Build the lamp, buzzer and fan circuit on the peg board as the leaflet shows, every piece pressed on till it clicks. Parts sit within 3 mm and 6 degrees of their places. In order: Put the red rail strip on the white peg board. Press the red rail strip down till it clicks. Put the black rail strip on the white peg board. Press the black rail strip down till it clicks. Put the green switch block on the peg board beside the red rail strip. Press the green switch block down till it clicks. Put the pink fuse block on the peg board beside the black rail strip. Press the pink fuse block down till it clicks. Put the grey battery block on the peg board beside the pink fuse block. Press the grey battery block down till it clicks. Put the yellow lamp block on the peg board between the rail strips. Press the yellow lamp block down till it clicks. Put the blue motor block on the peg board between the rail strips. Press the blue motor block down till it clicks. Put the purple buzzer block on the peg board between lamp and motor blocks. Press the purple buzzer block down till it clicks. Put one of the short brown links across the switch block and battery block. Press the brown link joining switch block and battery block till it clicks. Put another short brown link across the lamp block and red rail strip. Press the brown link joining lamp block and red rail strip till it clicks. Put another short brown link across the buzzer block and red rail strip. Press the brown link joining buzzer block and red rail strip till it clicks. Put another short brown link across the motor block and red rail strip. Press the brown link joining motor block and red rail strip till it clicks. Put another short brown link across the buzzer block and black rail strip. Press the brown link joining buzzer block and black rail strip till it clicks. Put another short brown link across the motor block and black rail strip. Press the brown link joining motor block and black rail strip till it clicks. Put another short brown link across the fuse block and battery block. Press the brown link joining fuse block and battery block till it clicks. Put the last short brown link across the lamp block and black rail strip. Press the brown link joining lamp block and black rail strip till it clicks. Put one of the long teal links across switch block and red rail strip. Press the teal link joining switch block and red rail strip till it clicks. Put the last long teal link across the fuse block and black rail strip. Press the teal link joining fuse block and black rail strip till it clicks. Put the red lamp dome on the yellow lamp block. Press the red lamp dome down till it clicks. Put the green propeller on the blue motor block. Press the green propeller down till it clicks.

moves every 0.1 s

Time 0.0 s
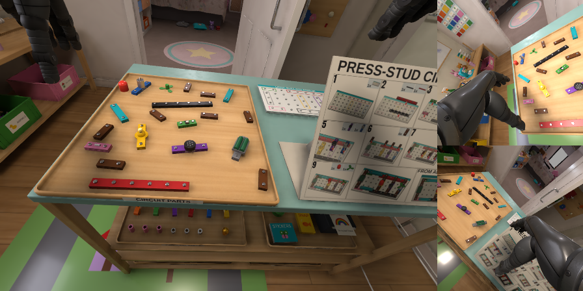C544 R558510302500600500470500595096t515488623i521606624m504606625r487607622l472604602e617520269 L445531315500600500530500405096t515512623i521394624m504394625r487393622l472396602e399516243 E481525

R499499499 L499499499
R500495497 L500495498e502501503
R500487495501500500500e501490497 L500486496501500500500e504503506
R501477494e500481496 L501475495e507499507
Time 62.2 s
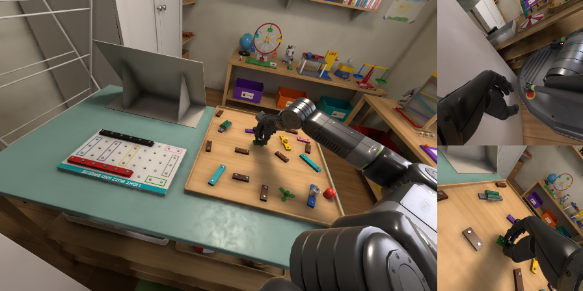C541 R554610382500600500482500598015t515532624i524562625m506562625r491541557l479540553e612567300 L464703167508599515521513403031t515477624i521430626m504430625r488429622l472427609e486591110 E455534

R460468478499502499500
R447481471500507500500e487490521
R441494467500509500500r500502499l500501499e482488527
R440498466500508500500
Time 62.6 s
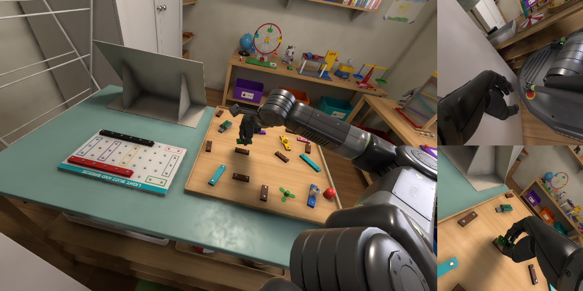C541 R536603372500600500490500599015t515532624i524562625m506562625r490542556l478542551e607563308 L464703167508599515521513403031t515477624i521430626m504430625r488429622l472427609e486591111 E455534

R439499466499507500500
R439500466499508500500
R438500465499508500500
R439499465500507500500e440470541
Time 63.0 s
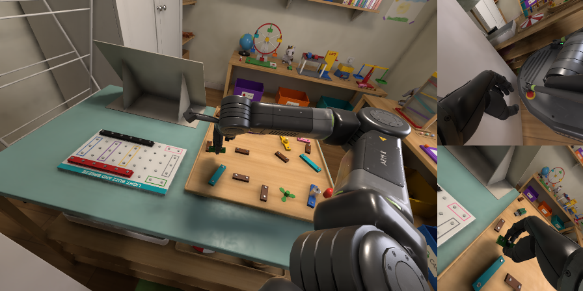C541 R511603358500600500500500600015t515532624i524562625m506562625r490543556l478542551e590552325 L464703167508599515521513403031t515477624i521430626m504430625r488429622l472427609e486591110 E455534

R440499466500507500500e432469536
R440499466500507500500
R440500466499508500500
R440500466499509501500
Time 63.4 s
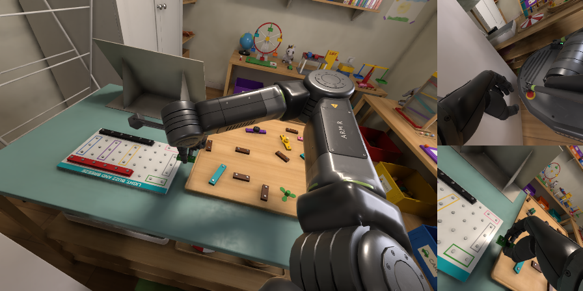C541 R488603343501600500511500599015t515532624i524562625m506562625r490543556l478542551e560541337 L465702167508599515521513403031t515477624i521430626m504430625r488429622l472427609e487590110 E455534

R444504468500508501500e422491506
R453511473500505500500e436499501
R468517482e455504498
R484520492
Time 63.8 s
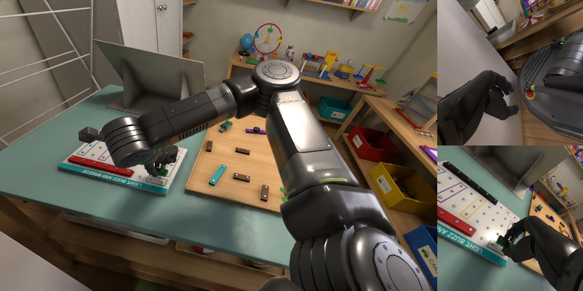C541 R468608332501600500519500598015t515532624i524562625m506562625r490543556l478542551e533540339 L465703167509598515521513403031t515477624i521430626m504430625r488429622l472427609e487591111 E455534

R495516498
hold
hold
hold
hold
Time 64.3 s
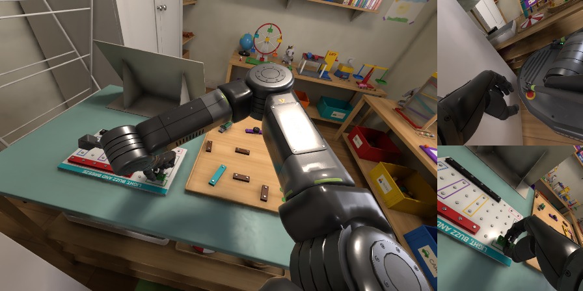C541 R467611331500600500519500598015t515532624i524562625m506562625r490543556l478542551e530542339 L464703167508598515521513403031t515477624i521430626m504430625r488429622l472427609e487591111 E455534

hold
R500500501
R501500501
R501500502
R501500501
R500500501
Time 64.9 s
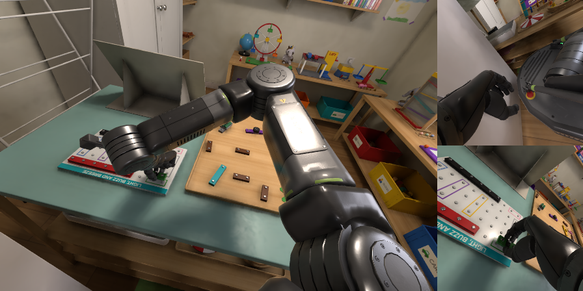C541 R468611332500600500518500598015t515532624i524562625m506562625r490543556l478542551e531542339 L464703167508598515521513403031t515477624i521430626m504430625r488429622l472427609e487591111 E455534

hold
hold
R499501499501500501500
R498503498502500502500
R498507498
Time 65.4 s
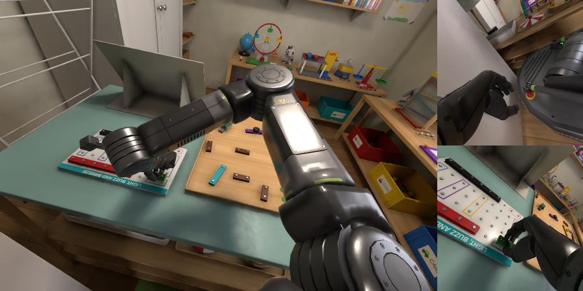C541 R467612331499600501518499598015t515532624i524562625m506562625r490543556l478542551e531543339 L464703167508598515521513403031t515477624i521430626m504430625r488429622l472427609e487591111 E455534

R499509499
R500508501
R500506501500500501500
R500505501
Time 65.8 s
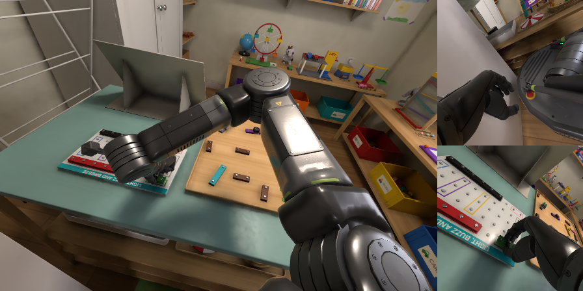C541 R467615331498600502518498598015t515532624i524562625m506562625r490543556l478542551e530544339 L464703167508598515521513403031t515477624i521430626m504430625r488429622l472427609e487591111 E455534

R500504500
R500504501
R500504501
R500504501
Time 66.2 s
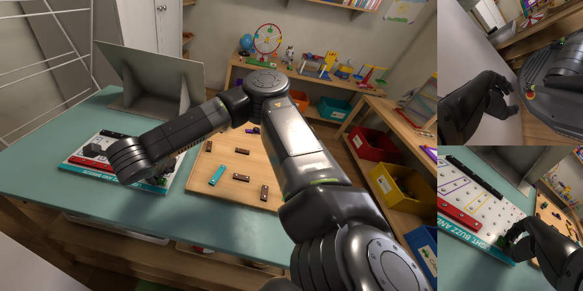C541 R467616331498600502518498598015t515532624i524561625m506561625r490543556l478542551e530545340 L464703168508598515521513403031t515477624i521430626m504430625r488429622l472427609e487591111 E455534

hold
hold
R500502501498500498500t500510497i499495498m500496498
R500500501497500497500t501500500i500500501m500499500
Rt500499500i500501500m500501500
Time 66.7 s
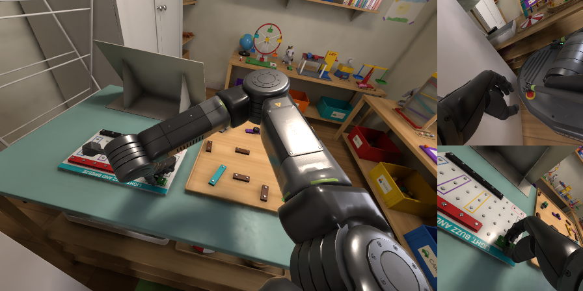C541 R467616331500600500519500598017t515530625i524562626m506562625r490543556l478542551e530545339 L464703167508598515521513403031t515477624i521430626m504430625r488429622l472427609e487591111 E455534

Rt500499500i500502500m500502500
Rt500499500m500502500
Rt500498500i500503500m500503500
Rt500497500i500503500
Rt500497500
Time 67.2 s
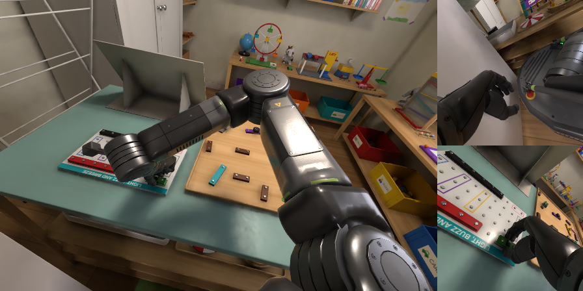C541 R467616331500600500518500598022t515528625i524565626m506565625r490543556l478542551e530545339 L464703167508598515521513403031t515477624i521430626m504430625r488429622l472427609e487591111 E455534

Rt500497500
R499499500t500496500i500502500m500502500r500499501l500500501
R499495500i500502500m500503500r500498504l501498503
R499491501t500499500r500499503l501497504
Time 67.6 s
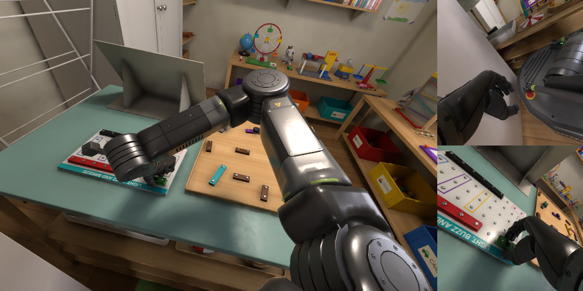C541 R467616331500600500519500598028t515524625i524568626m506567625r490542557l478542552e530545339 L464703167508598515521513403031t515477624i521430626m504430625r488429622l472427609e487591111 E455534

R500489501r500499506l500499503
R500489500t500501500l500499502e502490499
R499491495r500500502l500500502e497492498
R497495489r500500502
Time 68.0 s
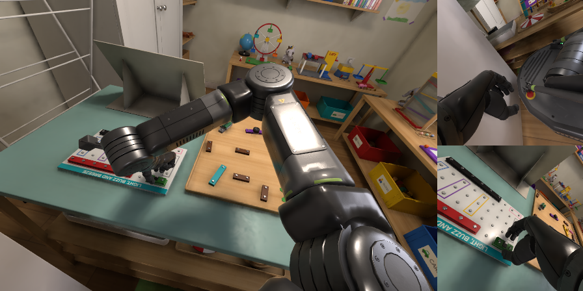C541 R467612331500600500518500598029t515525624i524568626m506569625r490541563l478540556e530542339 L464703167508599515521513403031t515477624i521430626m504430625r488429622l472427609e487591111 E455534

R497499488r500500502l500500502
R498501491
R499502495r500500502l501500502
R500503498
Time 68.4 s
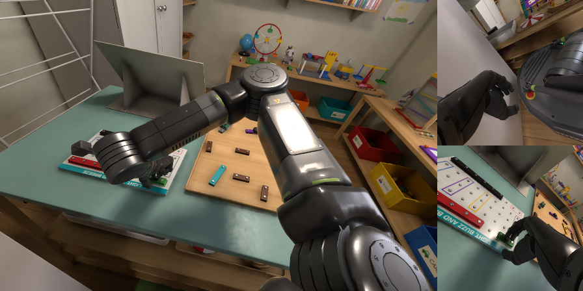C541 R466612327500600500519500598029t515525624i524568626m506569625r490541565l478539558e527542339 L464703168508598515521513403031t515477624i521430626m504430625r488429622l472427609e487591111 E455534

R500505500r500499501
R500507500r500499501l500500501
R500509500
R500511500
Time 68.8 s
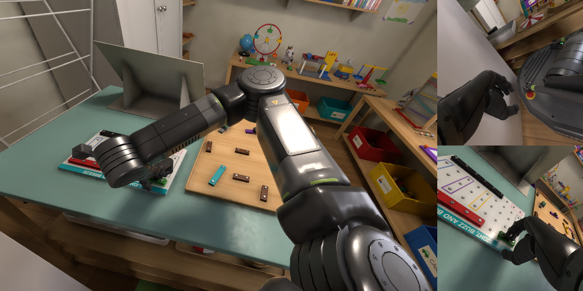C541 R466613327500600501519499598028t515525624i524568625m506568625r490540566l479539559e526544339 L464703168508598515521513403031t515477624i521430626m504430625r488429622l472427609e486591111 E455534

R500513500i500501500m501501501
R500514500
R500514500i500502501
hold
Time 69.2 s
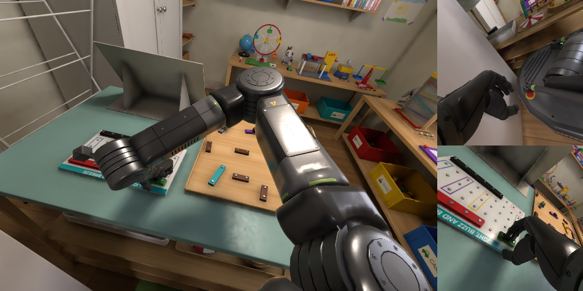C541 R466614328499600502519498598027t515525624i524567624m506567624r490540566l479539559e526544339 L464704168508598515521513403031t515477624i521430626m504430625r488429622l472427609e486591111 E455534

Rm501503502
Ri500504502m502504502
Ri500505502m502505503
R500507499
R500498499i500506503m502506503
R501488501t500499500i500506502m502506503
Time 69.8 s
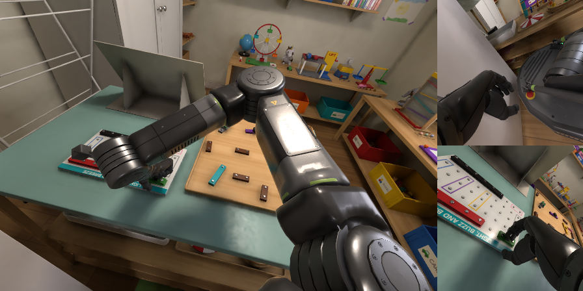C541 R466613327500600501519499598030t515525625i524570626m507569626r490540566l479539559e526544339 L464703168509598515521513403031t515477624i521430626m504430625r488429622l472427609e486591111 E455534

R502479502e508486499
R514476508i500501500e523485501
R533479518i500497499m499498499e546489503
R550486527m498497498
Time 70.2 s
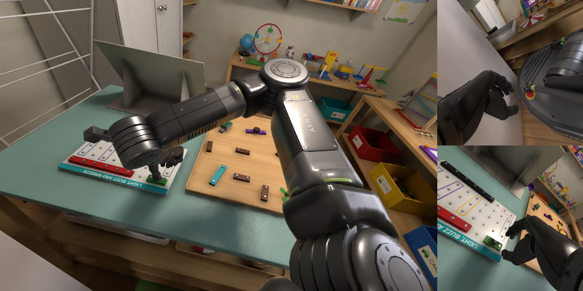C541 R475604331500600500518500598032t515524624i524571626m507572627r490540566l479539559e536539339 L465703167509598515521513403031t515477624i521430626m504430625r488429622l472427609e487591111 E455534

R558494531
R559499532500501500500
R558500532e574515484
R559501532e574517477
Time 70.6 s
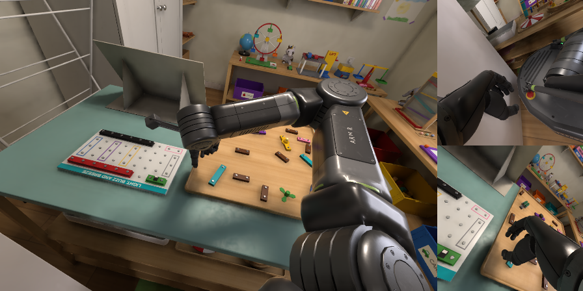C541 R499603344499600500519501598031t515524624i524570626m506570626r490540566l479539559e567543336 L464703167508598515521513403031t515477624i521430626m504430625r488429622l472427609e486591110 E455534

R558500532500501499500
R559500532
R558500532
R559500532
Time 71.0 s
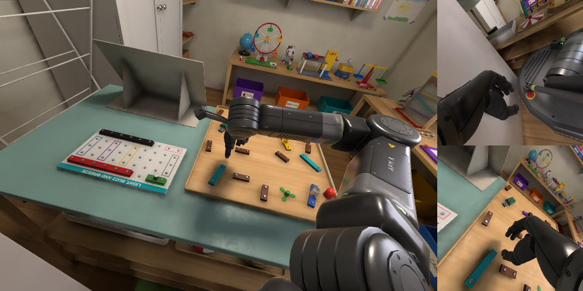C541 R524603357500600499520501598031t515524624i524570626m506570626r490540566l479539559e594554322 L464702167508599515521513403031t515477624i521430626m504430625r488429622l472427609e486591110 E455534

R558500532501501500500
R558500532
R558500532500501499500e525521465
R558500531500501499500e518519470
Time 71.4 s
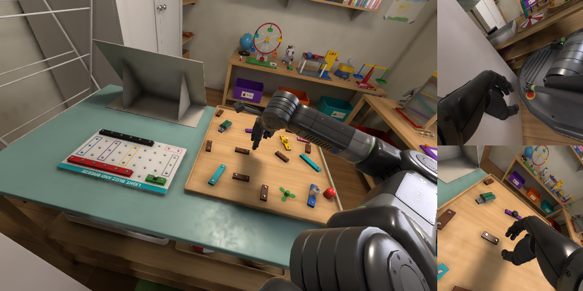C541 R548603371500600499521501598031t515524625i524570626m506570626r490540566l479539559e608564306 L464703167508599515521513403031t515477624i521430626m504430625r488429622l472427609e486591110 E455534

R557500531e514514475
R557499531e510510480
R557499531e507509485
R558498532501501499500e504507490
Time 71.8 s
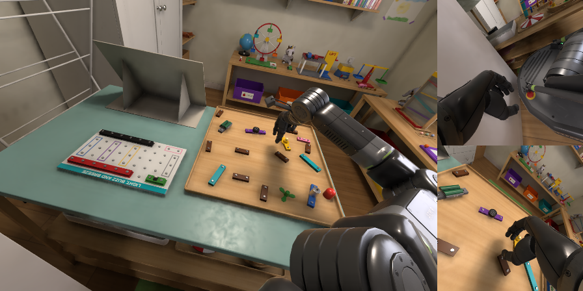C541 R572603384500600499522501598031t515524625i524570626m506570626r490540566l479539559e613569298 L464703167508599515521513403031t515477624i521430626m504430625r488429622l472427609e486591110 E455534

R559500532e501503497
R558499532e500499500
R556500531501501500500e497498507
R552499529
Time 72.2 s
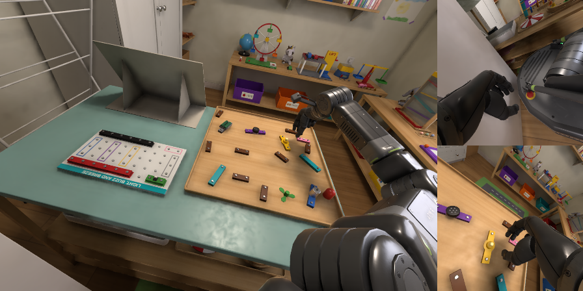C541 R597604397499600499523501597031t515524625i524570626m506570626r490540566l479539559e612569298 L464703167508599515521513403031t515477624i521430626m504430625r488429622l472427609e486591111 E455534

R544501526
R533503520
R520507512
R509507506500500499500
